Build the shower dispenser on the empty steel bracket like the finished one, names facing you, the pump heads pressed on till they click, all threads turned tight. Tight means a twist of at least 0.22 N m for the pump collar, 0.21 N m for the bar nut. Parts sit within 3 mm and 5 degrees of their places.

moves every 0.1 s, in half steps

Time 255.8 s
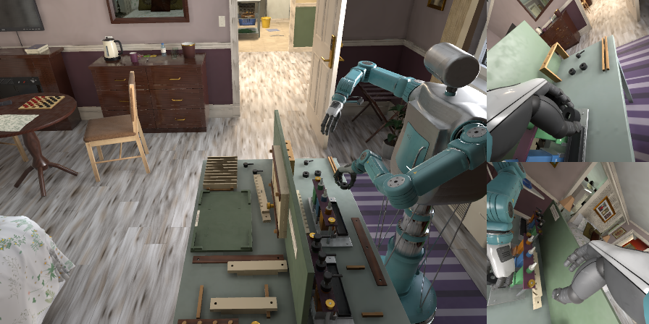C532 R594678595486598484437479425050t515514625i522580625m504579626e654637682 L612733567500600501566500425029t515476624i521433625m504432625e629676478

L458402432500476500500e492442440
L455406426498474500500i499506499
L450414420498470500500
L446434411500468498500
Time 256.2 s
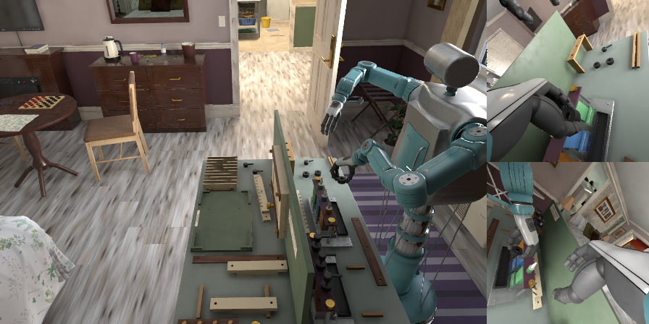C532 R594678595486598484437479425050t515514625i522580625m504579626e654637682 L604716553500600500578500438029t515476624i521434625m504432626e629664464

L441454401500464498500
L436474395500462500500e530472439
L436490395498462500500e531478447
L441500405498466500500e528486457
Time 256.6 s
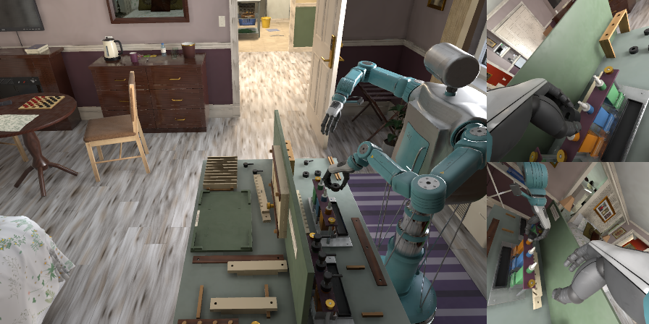C532 R594678595486598484437479425050t515514625i522580625m504579626e654637682 L591709532501600500592500461029t515476624i521434625m504432626e635658451

L450504420500472500500
L469510449500482500500
L486518477498492500500
L495516492
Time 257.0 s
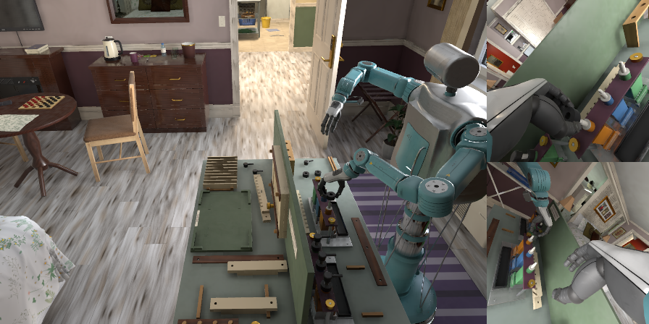C532 R594678595486598484437479425050t515514625i522580625m504579626e654637682 L583712520501600500597499475029t515476624i521434625m504432626e639658447

L500512500
hold
hold
hold
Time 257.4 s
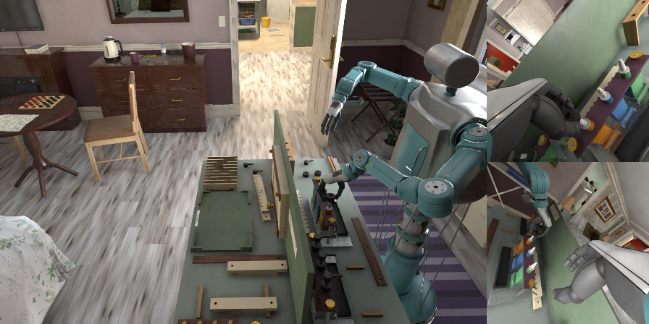C532 R594678595486598484437479425050t515514625i522580625m504579626e654637682 L583713520501600500597499475029t515476624i521434625m504432626e639659447

L500508502498498502500
L502518502494498505500
L504528500495500513500
L504534500498500522500
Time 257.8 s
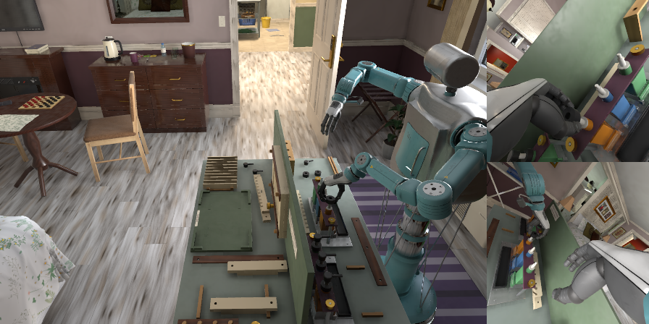C532 R594678595486598484437479425050t515514625i522580625m504579626e654637682 L583717520494600497597505475029t515476624i521434625m504432626e639661448

L508532499498500524500
L510526501500500520500
L508518501501500512500
L502514500501500508500
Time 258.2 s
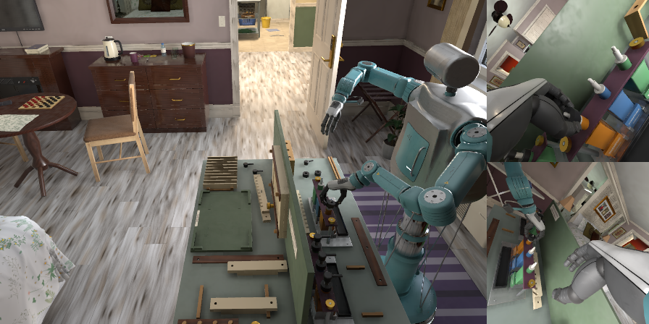C532 R594678595486598484437479425050t515514625i522580625m504579626e654637682 L585722520481598497595517475029t515476624i521434625m504432626e642667447

L494508501
L488504501500500500500
L490504499499500492500
L496506498501500486500e488484505
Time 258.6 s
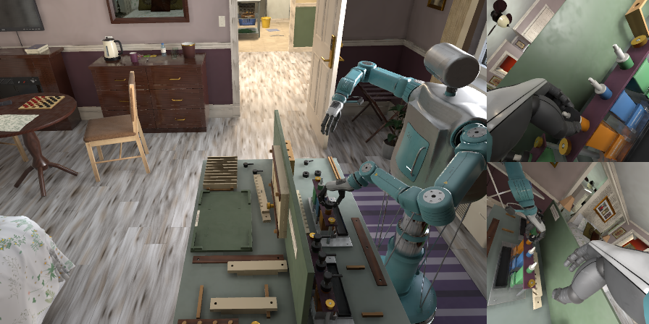C532 R594678595486598484437479425050t515514625i522580625m504579626e654637682 L583723520483599497596515475028t515476624i521434625m504433625e642667447

L500506500501500488500
hold
hold
hold
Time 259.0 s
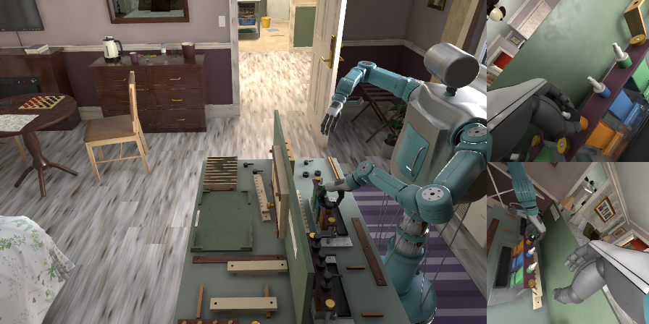C532 R594678595486598484437479425050t515514625i522580625m504579626e654637682 L583724520487599497596512475029t515477624i521434625m504432626e641666448

L504504500
L508508499500500498500
L506510497
L502508498
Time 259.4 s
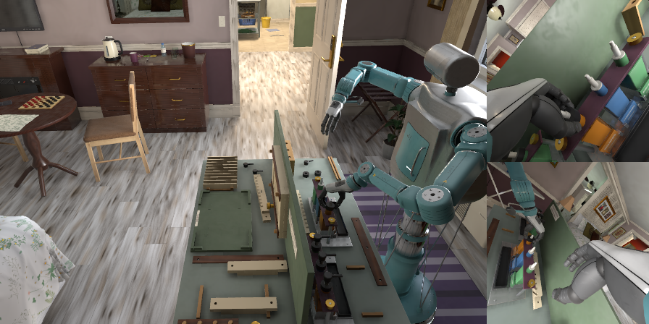C532 R594678595486598484437479425050t515514625i522580625m504579626e654637682 L584725520488599497596511475029t515477624i521434625m504432626e641666448

L494506499
L490502501500500498500t501490498i500505498m500506497
L490504501499500492500
L492504501499500486500
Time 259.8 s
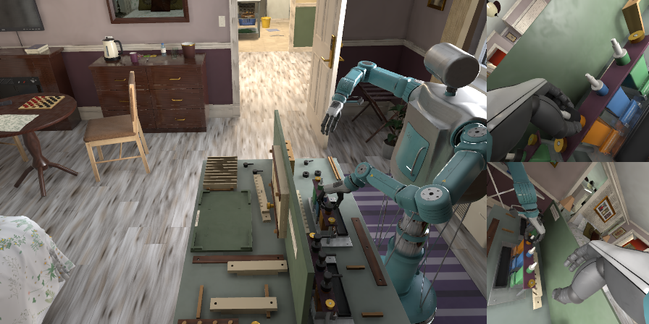C532 R594678595486598484437479425050t515514625i522580625m504579626e654637682 L583726520492600497597507475028t516477624i521434625m504433625e640666449

L496502500501500486500
L500504500501500488500i500504499m500504499
hold
hold
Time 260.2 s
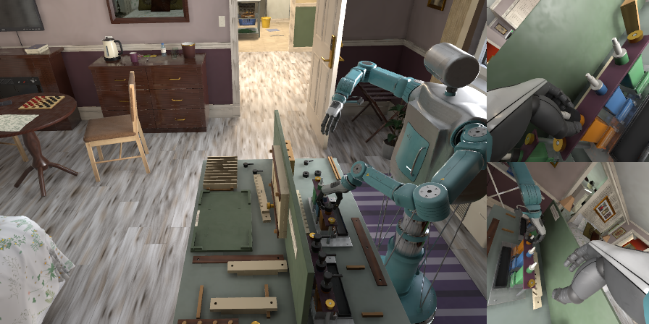C532 R594678595486598484437479425050t515514625i522580625m504579626e654637682 L583727520499600497597500475029t516477624i521434625m504433625e639665450

hold
Lt500495499i500502500m500502499
Lt500501500i500501500m500501500
Li500499500m500499500
Lt500502500i500498500m500498500
Lt500502500i500497500m500497500
Lt500503500i500497500m500497500
Lt500508500i500491500m500491500
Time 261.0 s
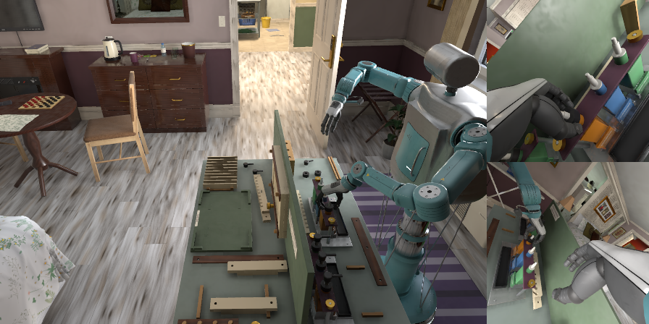C532 R594678595486598484437479425050t515514625i522580625m504579626e654637682 L583727520499600497597500475035t516480624i521431625m504430625e639665450

Lt500512500i500485500m500486500
Lt500515500i500482500m500483500
Lt499510500
hold
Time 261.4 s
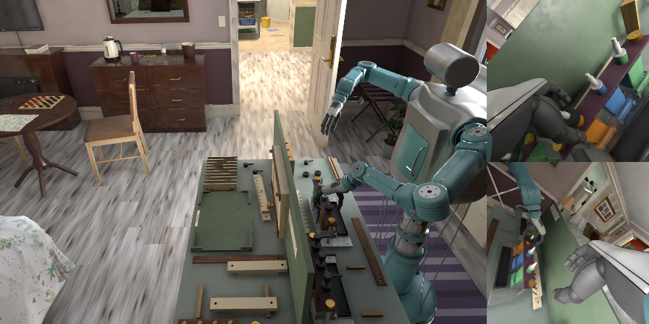C532 R594678595486598484437479425050t515514625i522580625m504579626e654637682 L583727520499600497597500475068t515495624i521412625m504412625e639665450

hold
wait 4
L500500498502498500500
L497500494506492499500
L493500485506486499500
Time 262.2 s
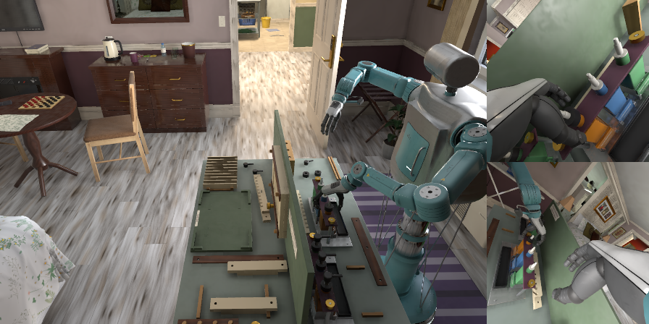C532 R594678595486598484437479425050t515514625i522580625m504579626e654637682 L583727519499600499597500478070t515496624i521411625m504411625e639665449

L483500473502486500500
L475500470500486500500
L469500473500486500500
L464500481500486500500
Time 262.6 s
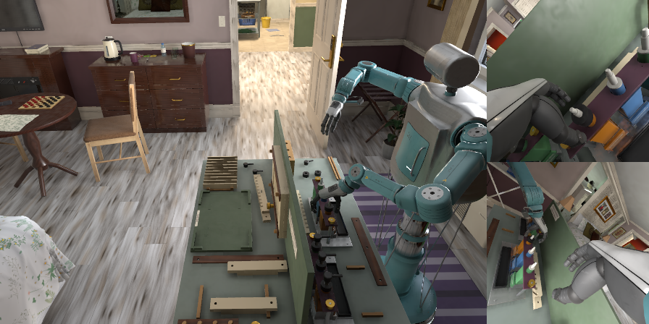C532 R594678595486598484437479425050t515514625i522580625m504579626e654637682 L579727514500600500599500487070t515496624i521411625m504411625e640665448

L459500490500486500500
L460500500500486500500
L467500513500486500500e477498528
L476500524500488500500
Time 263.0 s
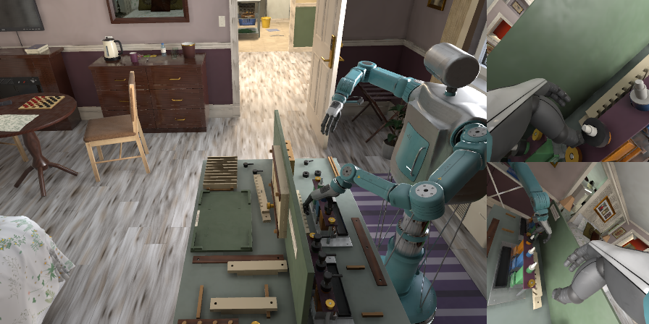C532 R594678595486598484437479425050t515514625i522580625m504579626e654637682 L571727513500600500600500497070t515496624i521411625m504411625e636665453

L481500536
L494500545t504500500
L512500547t508501500
L530502537t509505500
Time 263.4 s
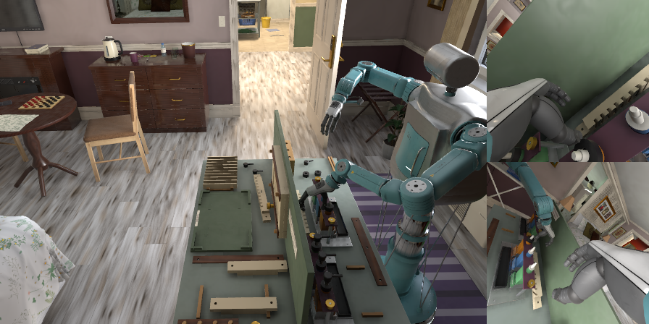C532 R593678595486598484437479425050t515514625i522580625m504579626e654637682 L568727520500600500600500501062t511488624i521411625m504411625e632666459

L542504522t508509500
L544504500t504511500
L538504480t500511499
L525504468t498508499
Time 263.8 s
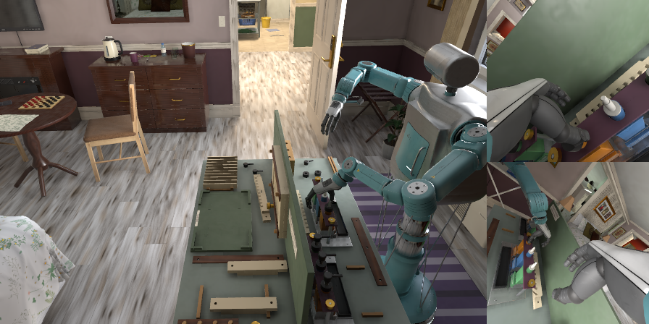C532 R594678595486598484437479425050t515514625i522580625m504579626e654637682 L575727523500600501600500501069t521495624i521411625m504411625e634668457

L508504461t496504500
L491500463t495501500
L475500470t494498500e503486490
L464500485t495495500
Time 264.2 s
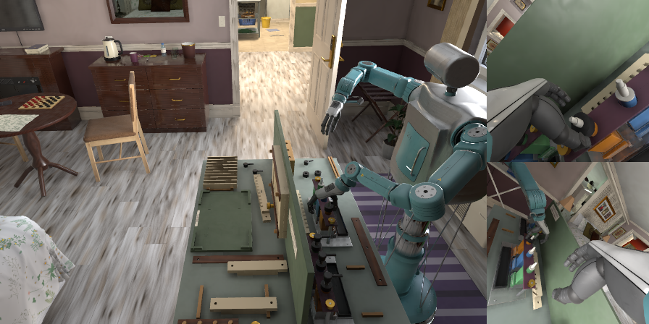C532 R594678595486598484437479425050t515514625i522580625m504579626e654637682 L575728515500600500600500501077t517504624i521411625m504411625e637666453

L458500502t496493501
L464500521t500492501
L475498536t504493501
L492498543t507493501
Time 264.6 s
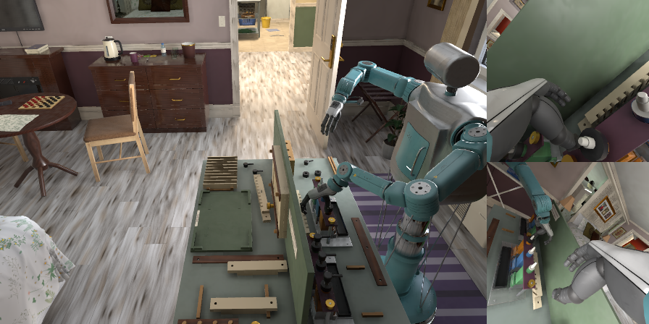C532 R594678594486598484437479425050t515514625i522580625m504579626e654637682 L568728516500600500600500501070t507496624i521411625m504411625e634666457

L512500545t510497501
L530502537t511502501
L542504522t510507500
L544506502t506511500
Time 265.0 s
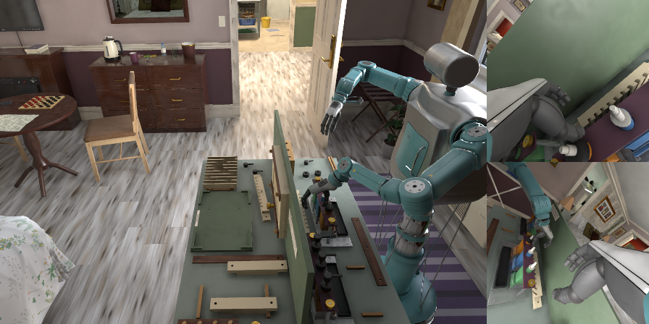C532 R593678595486598484437479425050t515514625i522580625m504579626e654637682 L572727523500600501600500501060t519487625i521411625m504411625e633668460

L536504481t501512499e516496472
L523504468t497510499
L506502461t495507499
L489502463t492504500
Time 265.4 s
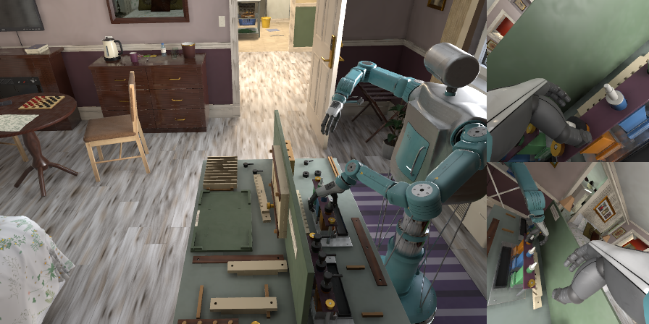C532 R594678595486598484437479425050t515514625i522580625m504579626e654637682 L577728519500600501600500501073t523499624i521411625m504411625e637667454

L473500470t491499500
L462500483t491495500
L456500502t494492500
L462498522t498492501
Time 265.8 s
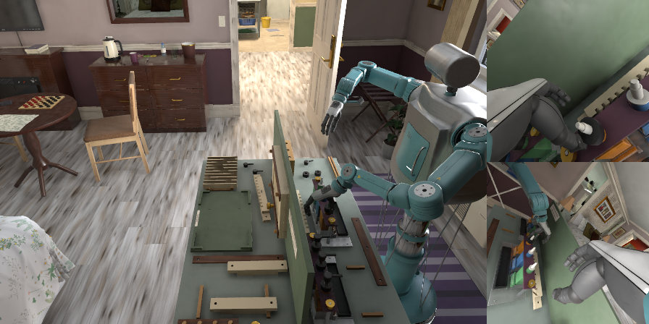C532 R594678594486598484437479425050t515514625i522580625m504579626e654637682 L571728514500600500600500501075t510501623i521411625m504411625e636666454

L477498538t502493501
L494498545t506494501
L514500545t510497501
L529502535t512503501e495502511
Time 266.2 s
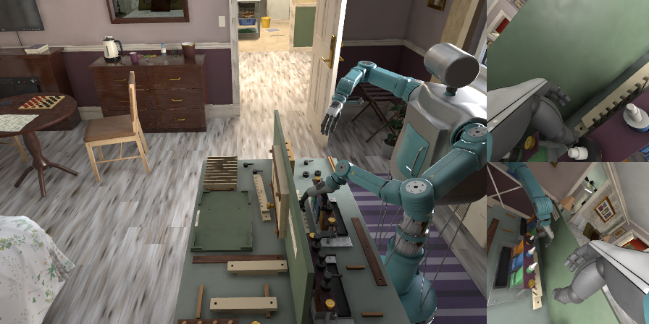C532 R593678595486598484437479425050t515514625i522580625m504579626e654637682 L568728520500600500600500501061t509487624i521411625m504411625e633667460

L542502520t510508501
L544504498t506512500
L538504478t501513499
L521504466t497511499
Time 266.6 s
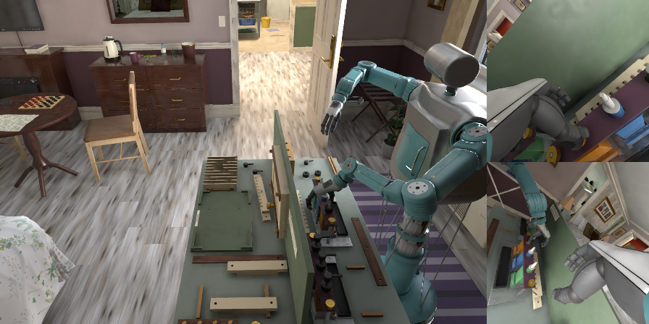C532 R594678595486598484437479425050t515514625i522580625m504579626e654637682 L575728522500600500600500501065t522491625i521411625m504411625e635667457

L504504461t494508499
L487502463t492504500
L471500471t491499500
L468500483t492496500
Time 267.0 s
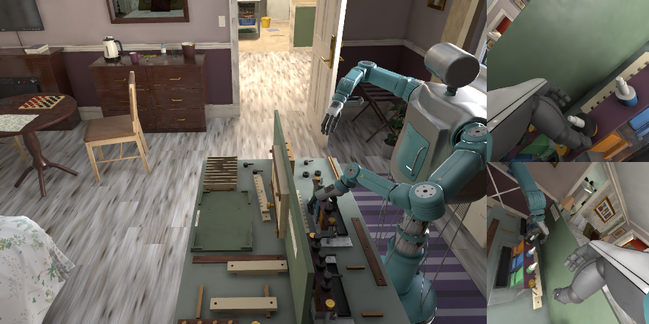C532 R594678595486598484437479425050t515514625i522580625m504579626e654637682 L575729514500600500600500501078t517505624i521411625m504411625e637667453

Lt495493500
L492498501t498492500
Lt500493500
Lt502493501
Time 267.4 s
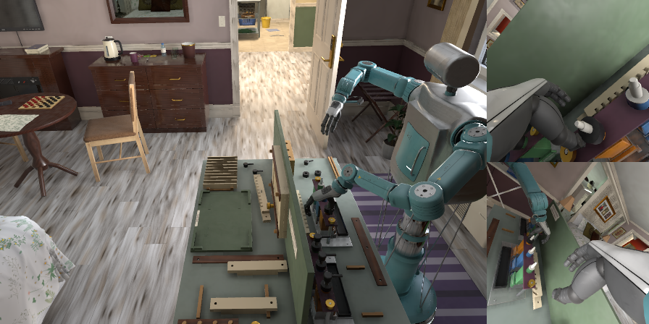C532 R594678595486598484437479425050t515514625i522580625m504579626e654637682 L572729513500600500600500501072t511498623i521411625m504411625e637666453

L491500507t503495501
L477500514t504496501
L472500525t505496501
L481500538t506497501
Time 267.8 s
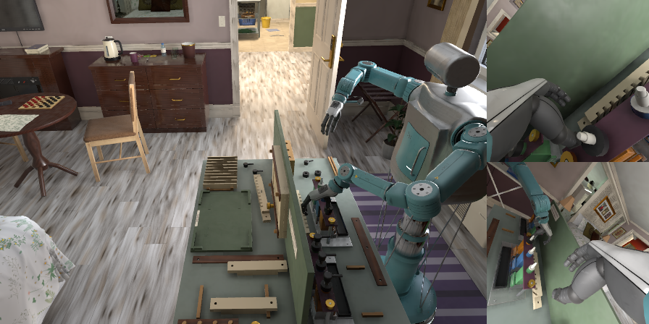C532 R594678595486598484437479425050t515514625i522580625m504579626e654637682 L569729515500600500600500501068t510494624i521411625m504411625e635667456

L498502544t508498501e481502530
L518502543t508502500
L533502529t507506500
L541504512t505508500
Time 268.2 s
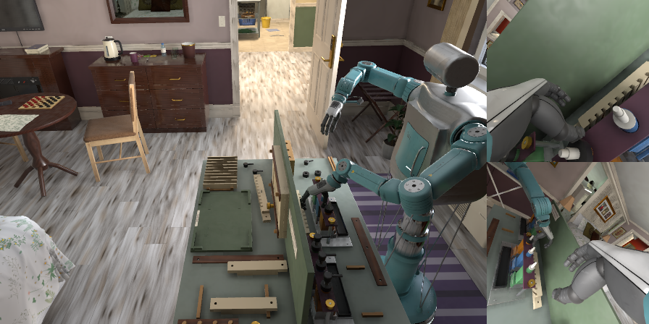C532 R593678595486598484437479425050t515514625i522580625m504579626e654637682 L569728522500600500600500501061t516487625i521411625m504411625e632667460

L539504492t501509499
L534504475t498508499
L519502466t496506499
L500502460t494504500
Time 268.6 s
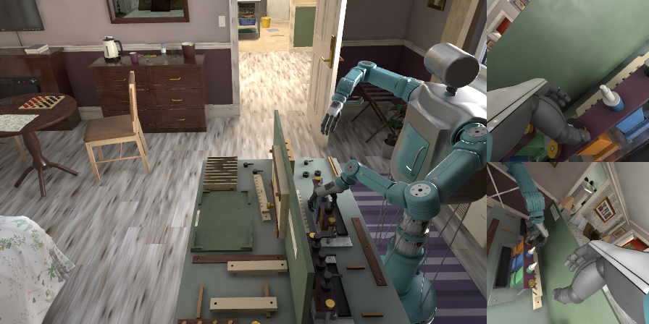C532 R594678595486598484437479425050t515514625i522580625m504579626e654637682 L577729519500600500600500501072t522498624i521411625m504411625e636668455

L490500459t493501500
L488500457t493498500
L505500487t495496500e505492489
L532500539t499496500e491504513
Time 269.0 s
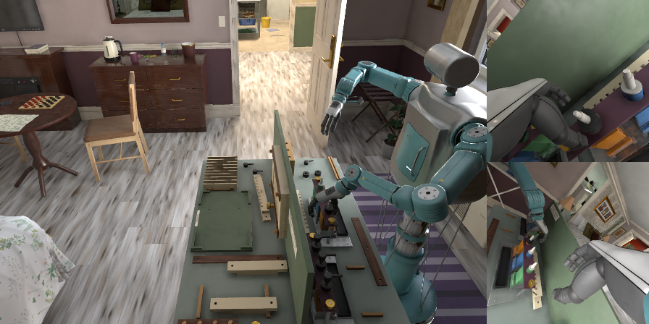C532 R594678595486598484437479425050t515514625i522580625m504579626e654637682 L576729513500600500600500501073t514499624i521411625m504411625e639666451

L522500568e475512538
L478500566
L459500536
L484500497
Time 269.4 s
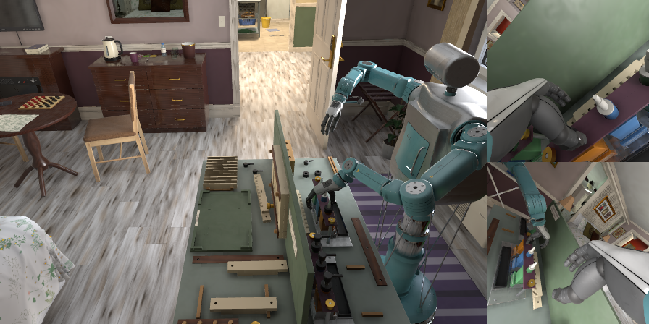C532 R594678595486598484437479425050t515514625i522580625m504579626e654637682 L575729525500600500600500501071t514497624i521411625m504411625e633668460

L509500471
L517500462t500499500
L506500459
L494502456t494499500
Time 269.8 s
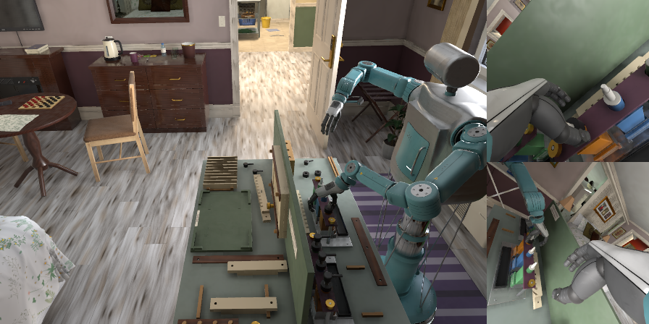C532 R594678595486598484437479425050t515514625i522580625m504579626e654637682 L577729519500600501600500501071t523497624i521411625m504411625e636668455

L490502455t489498500
L490500455t488494501
L502500484t487492500
L532500541t498497500e491504513
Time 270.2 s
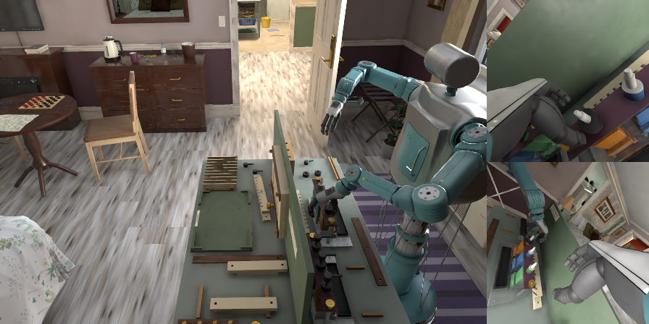C532 R594678594486598484437479425050t515514625i522580625m504579626e654637682 L576729512500600501600500502069t512495624i521411625m504411625e639667451

L525498570t502500500e473508539
L478498566t504501500
L459502534t503501500
L484500497
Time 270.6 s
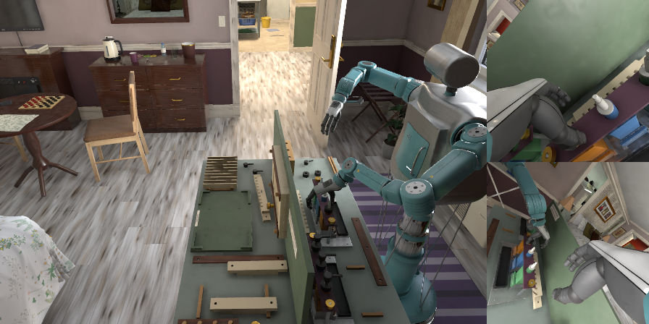C532 R594678595486598484437479425050t515514625i522580625m504579626e654637682 L575729525500600500600500501069t514495624i521411625m504411625e633668460

L509500471
L517500462
L508502459
L494502456t493500500
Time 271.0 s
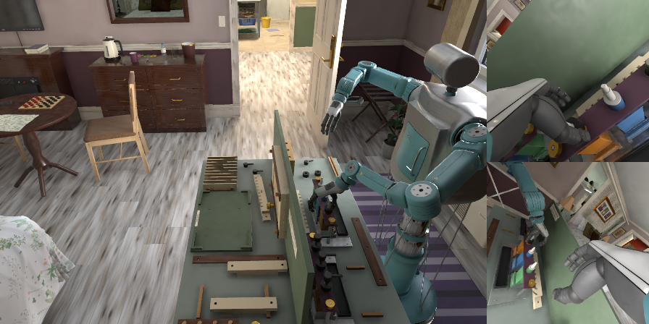C532 R594678595486598484437479425050t515514625i522580625m504579626e654637682 L577729520500600501600500501070t521496624i521411625m504411625e636668455

L488502455t489499500
L490500457t487495500
L505500487t490492500
L534500541t499497500e491504515
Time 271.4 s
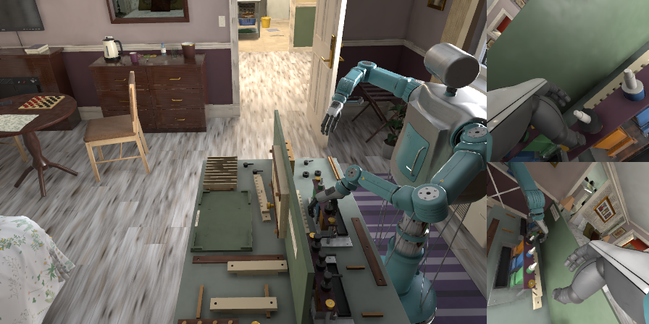C532 R594678594486598484437479425050t515514625i522580625m504579626e654637682 L576729512500600501600500501070t511496624i521411625m504411625e639667451

L525498570t503499500e475508538
L476498566t504501500e463506556
L459502534t503501500
L484500496
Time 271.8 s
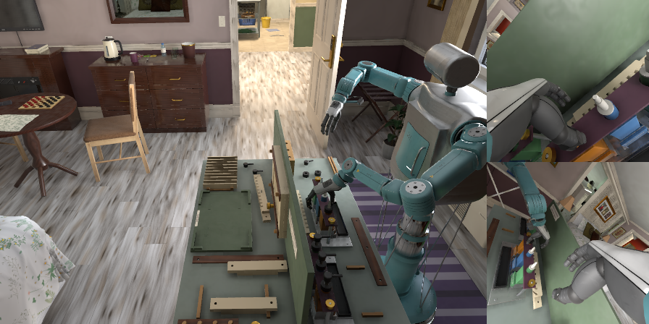C532 R594678595486598484437479425050t515514625i522580625m504579626e654637682 L575729525500600500600500501070t514496624i521411625m504411625e633668460

L511498471
L517500464
L506502459
L494502458t494499500
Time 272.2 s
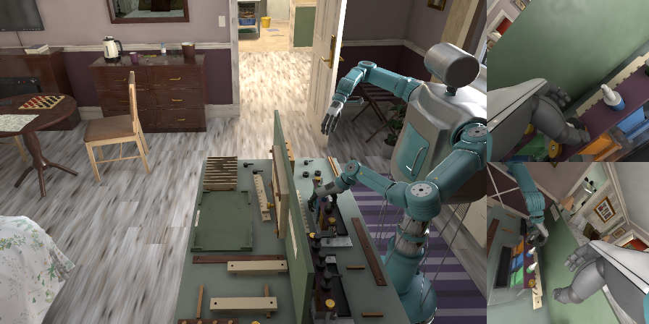C532 R594678595486598484437479425050t515514625i522580625m504579626e654637682 L577729519500600501600500501071t523497624i521411625m504411625e636668455

L496502456t490498500
L506502461t488495500
L519500488t488493500
L535500529t498497500
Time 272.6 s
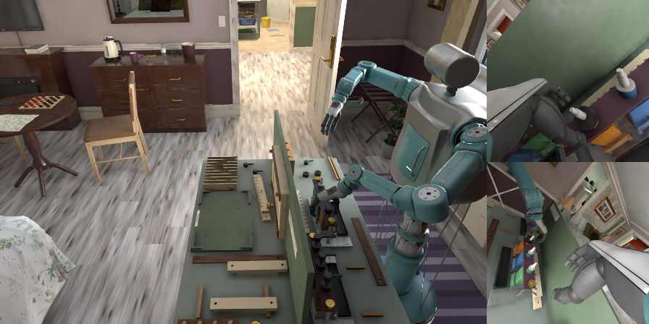C532 R594678594486598484437479425050t515514625i522580625m504579626e654637682 L578729513500600501600500502070t514496624i521411625m504411625e639667450

L534498541t502500500
L518498524
L505500506t503501500
hold
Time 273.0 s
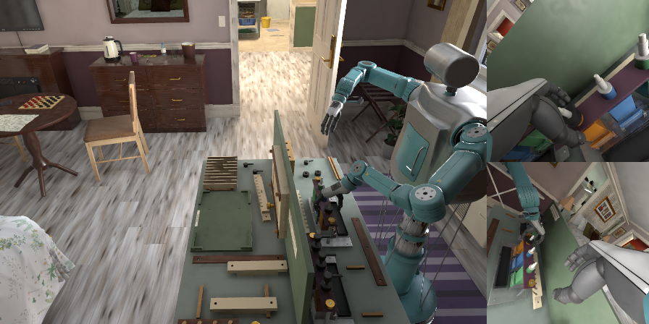C532 R594678595486598484437479425050t515514625i522580625m504579626e654637682 L583729519500600500600500501070t514496624i521411625m504411625e638669452

hold
Lt500494500i500506500m500505500
hold
Lt500494500i500506500m500505500
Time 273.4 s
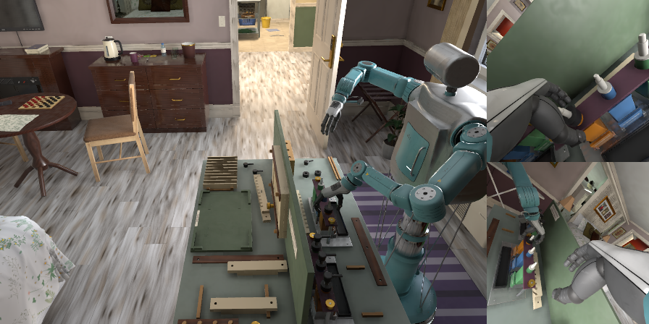C532 R594678595486598484437479425050t515514625i522580625m504579626e654637682 L583729519500600500600500501062t515492624i521415625m504414625e638669452

Lt500494500i500506500m500505500
Li500506500m500505500
Lt500495500m500505500
Lt500496500i500505500m500505500
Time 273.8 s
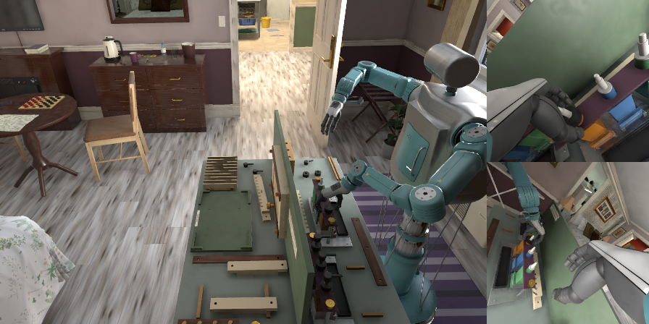C532 R594678595486598484437479425050t515514625i522580625m504579626e654637682 L583729519500600500600500501050t515486624i521422625m504420625e638668452

Lt500496500i500505500m500505500
Lt500496500m500505500
Lt500496500i500504500m500505500
Lt500496500i500504500m500505500
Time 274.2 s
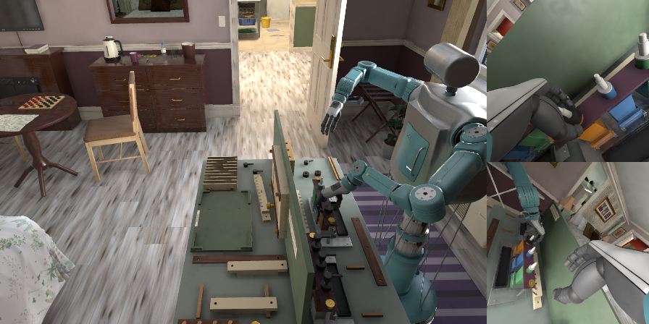C532 R594678595486598484437479425050t515514625i522580625m504579626e654637682 L583729519500600500600500501040t515482624i521427625m504426625e638668452

Lt500496500i500504500m500505500
Li500504500m500505500
Lt500496500i500504500m500505500
Li500504500m500505500
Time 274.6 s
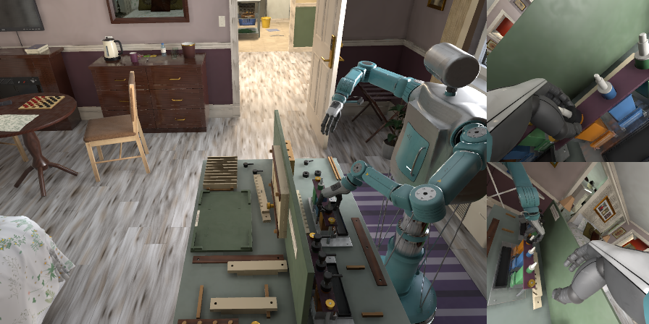C532 R594678595486598484437479425050t515514625i522580625m504579626e654637682 L583729519500600500600500501033t515479624i521431625m504431625e638668452

Lt500501500i500499500m500502500
Lt501490498i499506499m500503499
Lt502478494i499512496m500506497
Lt503469490i499518494m500509496
Lt502471491
Lt502471491i499518494m501510496
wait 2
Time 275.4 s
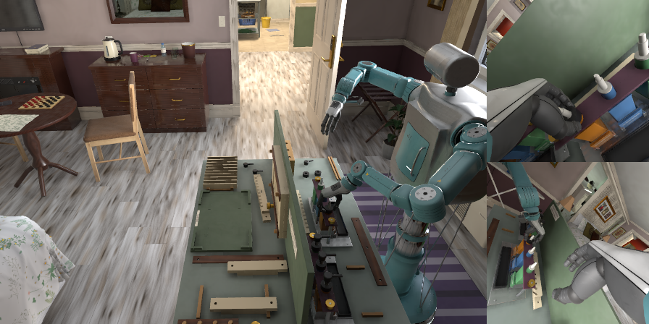C532 R594678595486598484437479425050t515514625i522580625m504579626e654637682 L583729519500600500600500501028t515476624i520433625m504434625e638669452

Li500518494
hold
L500500500500506500500
L500500500500514500500e501488492
L500500500500522500500
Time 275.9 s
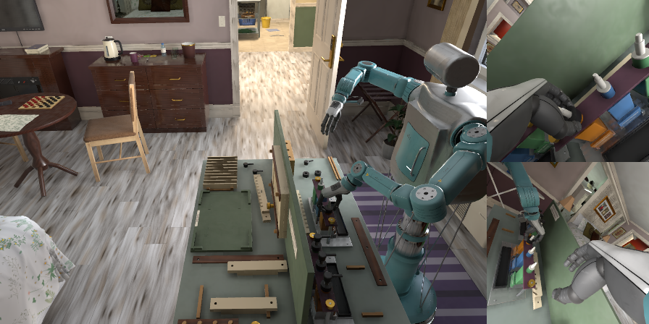C532 R594678595486598484437479425050t515514625i522580625m504579626e654637682 L583729519500600500600500498028t516476624i521433625m504434625e639668452

L500500500500524500500
L498500500500524502500
L500500500500524502500t498471490m500509497
L500500502500524500500
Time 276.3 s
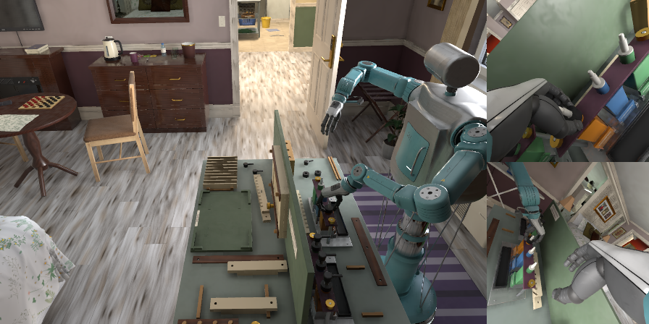C532 R594678595486598484437479425050t515514625i522580625m504579626e654637682 L583729519500600500598500482027t519476624i521433625m504435624e640666449

L498500502500524500500
L500500502500526500500
L500500502500526500500t496471490i500519494
L500500502500524500500
